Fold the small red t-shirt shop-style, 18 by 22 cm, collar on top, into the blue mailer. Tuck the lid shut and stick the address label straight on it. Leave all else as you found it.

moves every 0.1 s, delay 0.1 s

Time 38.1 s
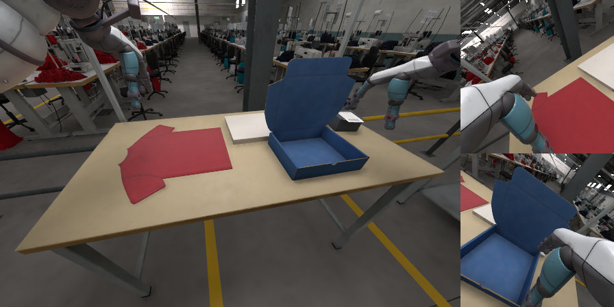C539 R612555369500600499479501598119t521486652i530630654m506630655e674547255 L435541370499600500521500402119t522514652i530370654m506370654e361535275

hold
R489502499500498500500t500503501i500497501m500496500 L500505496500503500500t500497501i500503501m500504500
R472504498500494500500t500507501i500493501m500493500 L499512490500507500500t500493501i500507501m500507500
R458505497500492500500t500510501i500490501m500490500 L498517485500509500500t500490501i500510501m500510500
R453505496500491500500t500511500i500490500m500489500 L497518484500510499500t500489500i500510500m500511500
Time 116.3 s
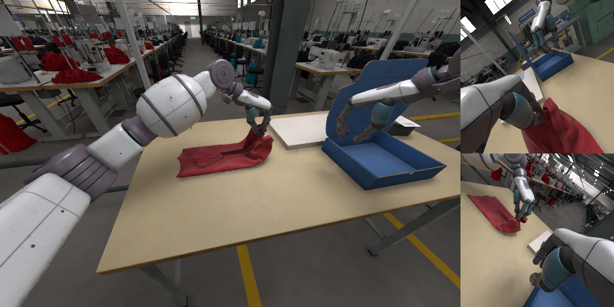C539 R594566354500600500447500585022t521537653i529579655m506579654e676546247 L531580385516599503403517480000t521450653i530434656m505439655e415567311

hold
hold
hold
hold
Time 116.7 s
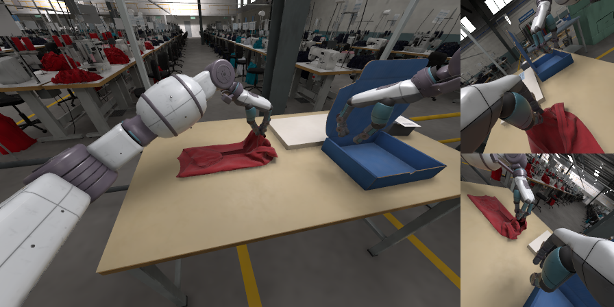C539 R594565354500600500447500585022t521537653i529579655m506579654e676546247 L531580385516599503403517480000t521449653i530434656m505439655e415567311

hold
hold
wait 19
L504503501500500501500
L509507502499500502500
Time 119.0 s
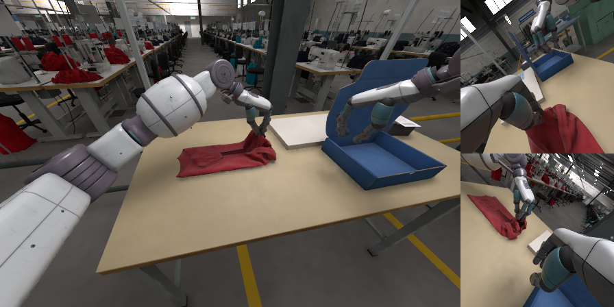C539 R594566354500600500447500585022t521537653i529579655m506579654e676546247 L531580385516599503403517480000t521450653i530434656m505439655e415567311

L512508502499500503500
L512508502500500503500
L510507503500499503500
L510508502
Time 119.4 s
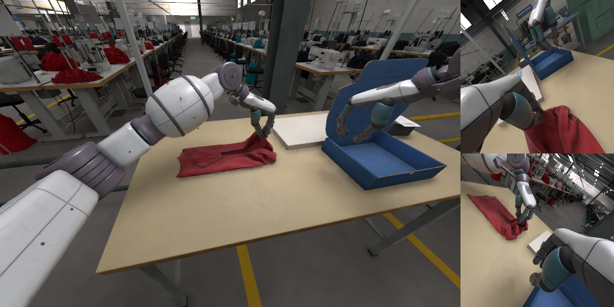C539 R594566354500600500447500585022t521537653i529579655m506579654e676546247 L535584386512599502403513480000t521450653i530434656m505439655e419566313

L511507502500500502500
L511509502500500503500
L511509502500500503500
L510510502499500503500
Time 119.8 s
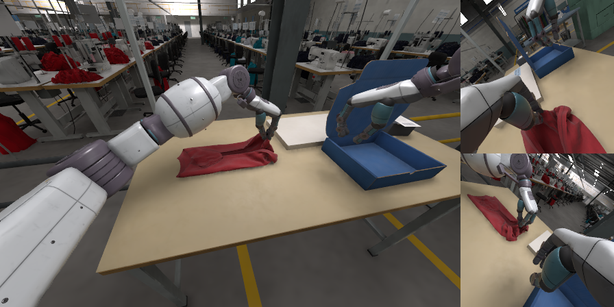C539 R594566354500600500447500585022t521537653i529579655m506579654e676546247 L540587386509600502403509479000t521450653i530434656m505439655e424566314

L509510502499500503500
L509511502500500503500
L510512501500500503500e510496503
L509511502500500503500
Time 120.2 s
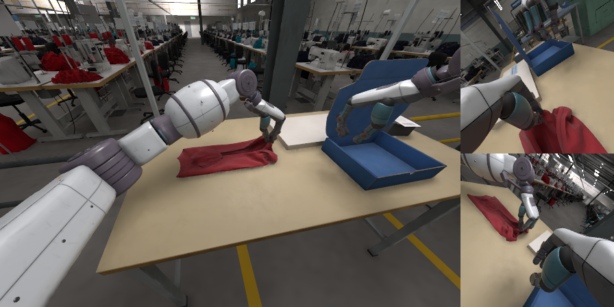C539 R594566354500600500447500585022t521537653i529579655m506579654e676546247 L543592387505600501402505479000t521449653i530434656m505439655e429566315

L509510502500500503500
L510511502499500503500
L509512502
L508512502
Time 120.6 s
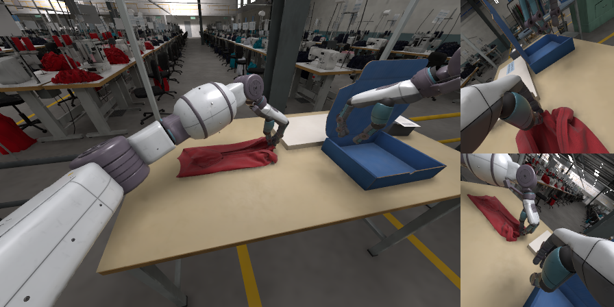C539 R594566354500600500447500585022t521537653i529579655m506579654e676546247 L547596388500600500402500479000t521449653i530434656m505439655e434565317

L508512501
L507511501
L504507501
L502503501
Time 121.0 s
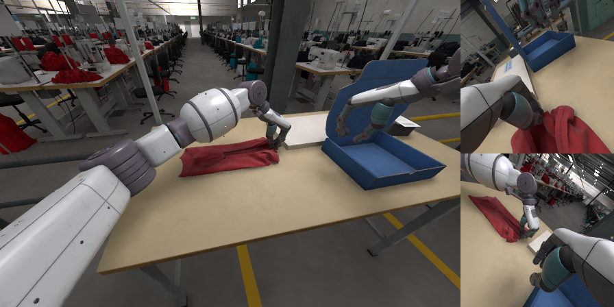C539 R594566354500600500447500585022t521537653i529579655m506579654e676546247 L550601389500600499402500479000t521449653i530434656m505439655e437567317

hold
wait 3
L499499500t504469486
Lt502479491i499516493m501504496
Lt501497497i500500498m500493499
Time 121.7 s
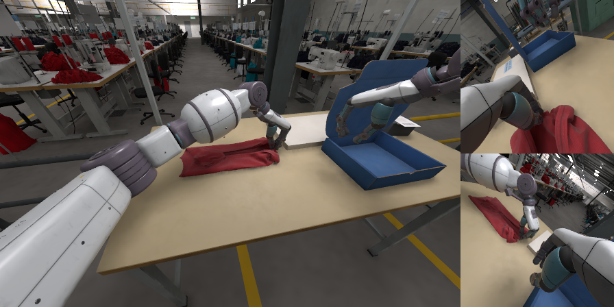C539 R594566354500600500447500585022t521537653i529579655m506579654e676546247 L550601389500600500402500479000t521449653i530434656m505439655e438567317

L500499500t500510500i500490499m500485500
Lt500513500i500488499m500485500
L499498499t500514501i499489499m500489500
Lt500506500i500496500m500496500
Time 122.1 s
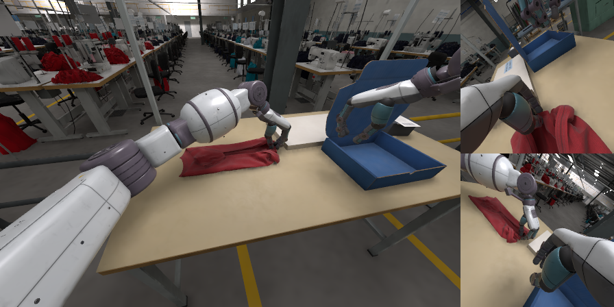C539 R594566354500600500447500585022t521537653i529579655m506579654e676546247 L550601389500600500402500479010t521456653i530426655m505426654e438567317

L499498500501500500500t500501500m500500501
L499495501i500502500m500501500
L499491501
L499488501i500501500
